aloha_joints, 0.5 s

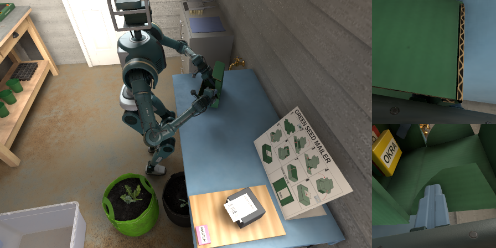R joints 17 57 -32 121 92 -22 55, 461 -124 122, 55 81 -20, 12 17 98, 0. L joints 48 32 -66 116 27 -82 57, 485 67 27, 60 -17 -78, 25 97 -2, 9. Torso joints 388. Base. Camera 273 -1117 975, 1 65 -76, 100 -1 0
[0.844, 0.563, -1.145, 2.032, 0.471, -1.424, 0.992, 0.08, 0.296, 1.001, -0.558, 2.114, 1.604, -0.388, 0.962, 0.00, 0.388, 0.000, 0.000, 0.000]

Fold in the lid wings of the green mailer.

[0.833, 0.560, -1.161, 2.020, 0.450, -1.404, 0.990, 0.00, 0.384, 0.940, -0.620, 2.077, 1.358, -0.383, 1.199, 0.00, 0.388, 0.000, 0.000, 0.000]
